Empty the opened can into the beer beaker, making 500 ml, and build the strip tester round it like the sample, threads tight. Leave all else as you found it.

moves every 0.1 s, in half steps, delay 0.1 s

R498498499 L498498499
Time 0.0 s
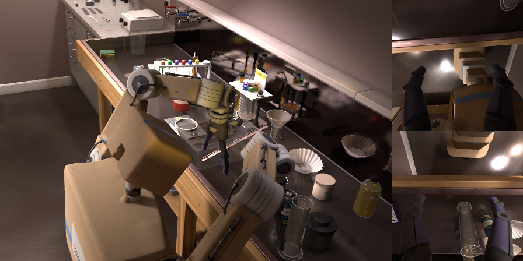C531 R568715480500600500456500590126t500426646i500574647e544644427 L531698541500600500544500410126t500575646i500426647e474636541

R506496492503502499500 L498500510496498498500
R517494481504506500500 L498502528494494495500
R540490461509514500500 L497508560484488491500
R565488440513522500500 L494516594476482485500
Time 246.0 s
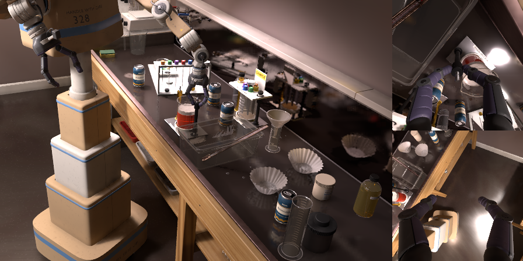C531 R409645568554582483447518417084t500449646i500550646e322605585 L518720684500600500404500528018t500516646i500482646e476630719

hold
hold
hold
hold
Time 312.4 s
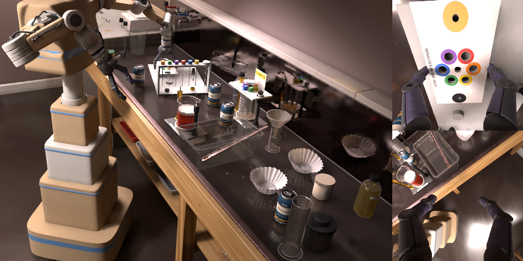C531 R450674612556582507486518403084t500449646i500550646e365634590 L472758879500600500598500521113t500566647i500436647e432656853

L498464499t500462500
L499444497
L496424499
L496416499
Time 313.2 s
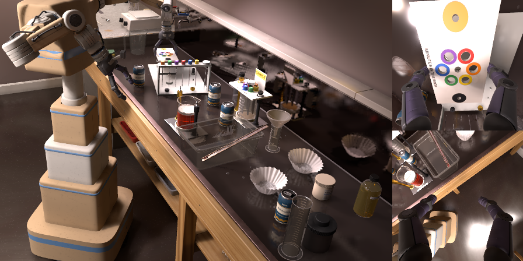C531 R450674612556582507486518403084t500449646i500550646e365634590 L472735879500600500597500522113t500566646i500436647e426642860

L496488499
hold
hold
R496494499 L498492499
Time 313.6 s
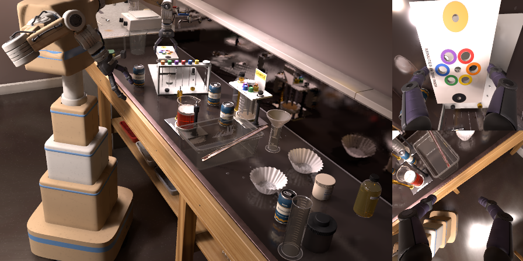C531 R451674612556582507486518403084t500449646i500550646e365634590 L472733879500600500598500522113t500566646i500436647e426641861

R496484499e504488501 L498480499e505498497
R496470499e506474500 L499466497e503488499
R498454499e508464501 L496454499e501476498
R498456499e506462500 L496454499e503470499
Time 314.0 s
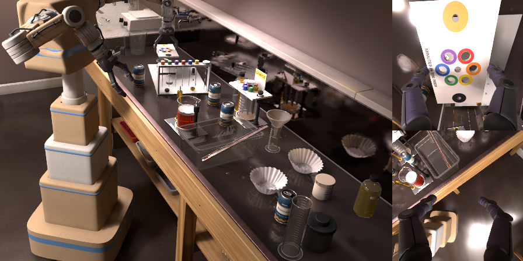C531 R450669612556582507486518403084t500449646i500550646e365632590 L472729879500600500598500522113t500566646i500436647e425640861

R496462499e504466499 L496460499e503472497
R496468499e504468499 L497466497e506474496
R498462499e504462499 L499458497e506468496
R499460497e504460499 L499458497e506468496
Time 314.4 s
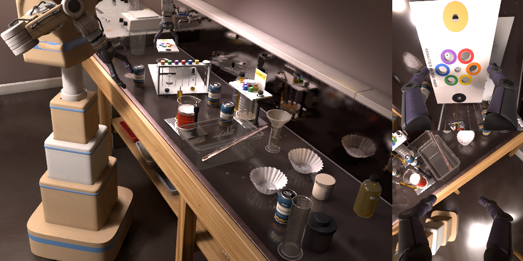C531 R450661612556582507486518403084t500449646i500550646e366624590 L472721879500600500597500522113t500566646i500436647e425634861

R497460497e504462501 L496458499e503468497
R496460499e502462501 L496458499e503466497
R496464499e504466501 L496460499e503470497
R496468499e504468499 L497464497e503474497
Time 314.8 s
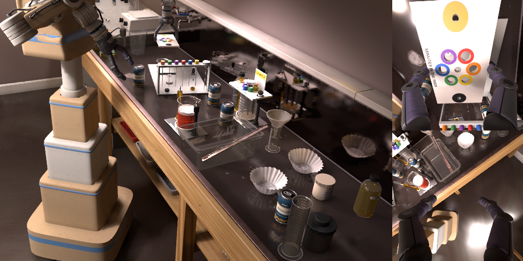C531 R450653612556582507486518403084t500449646i500550646e366616590 L472713879500600500598500522113t500566646i500436647e425626861

R498466499e504466499 L496462499e506472496
R496462499e504462499 L498460499e506468496
R496468499e502468501 L496466499e506474496
R496480499e500474500 L497478497e506482496
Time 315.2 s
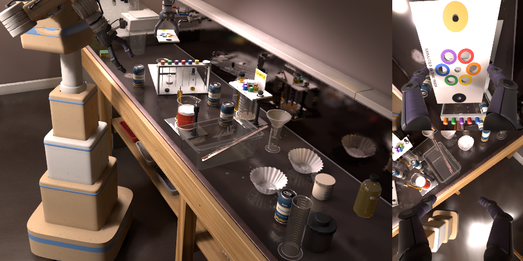C531 R450646612556582507486518403084t500449646i500550646e366609590 L472705879500600500598500522113t500566646i500436647e425620861

Le506494494
hold
hold
hold
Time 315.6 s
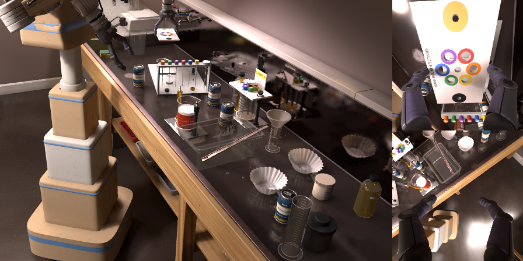C531 R450645612556582507486518403084t500449646i500550646e365605590 L472704879500600500598500522113t500566646i500436647e426618860

hold
B502497499
L496494499 B509490497
B518479494
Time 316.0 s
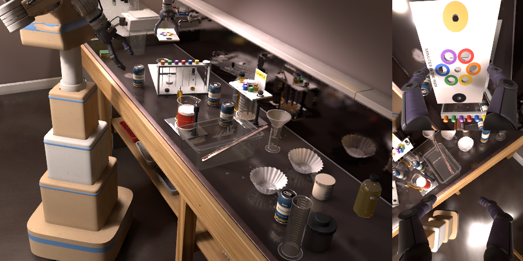C531 R450645612556582507486518403084t500449646i500550646e365605590 L473704878500600500598500522113t500566646i500436647e426618860

B526469490
B533462487
B537457486
B540454485
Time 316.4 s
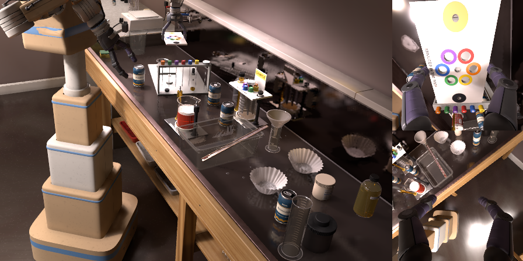C531 R456645592557582505482518403084t500449646i500550646e369605577 L487704859500600500598500519113t500566646i500436647e437618845

B538455485
B535458486
B532462488
B525471491
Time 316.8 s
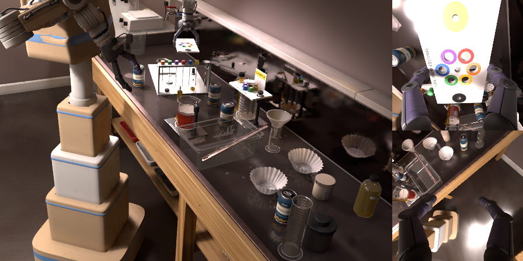C531 R462645568557582503479518404084t500449646i500550646e374605555 L504704832500600500599500515113t500566646i500436647e454618820

B517481493
B508491497
hold
hold
